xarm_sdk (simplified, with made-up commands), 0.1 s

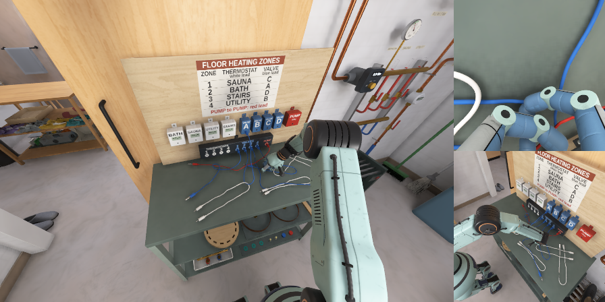R 565 -197 1, 27 35 -90, 55 71 45, 10, tips 0 28 100, 5 0 131, -6 0 131. Base. Camera 53 187 685, 72 -21 -66, -28 -96 0
arm.set_servo_cartesian([565.4, -197.5, 1.3, 153.6, -0.2, 142.4])
arm.set_gripper_position(59)
arm.move_thumb(0.0, 27.9, 100.2)
arm.move_index(5.2, -0.4, 130.7)
arm.move_middle(-5.6, 0.3, 131.1)
base.move(0.0, 0.0, 0.0)

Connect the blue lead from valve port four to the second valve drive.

arm.set_servo_cartesian([563.4, -200.4, -0.4, 153.6, -0.2, 142.4])
arm.set_gripper_position(62)
arm.move_thumb(0.0, 27.8, 100.1)
arm.move_index(-5.7, -3.3, 123.5)
arm.move_middle(4.9, -2.8, 124.0)
base.move(-0.1, 0.0, 0.0)
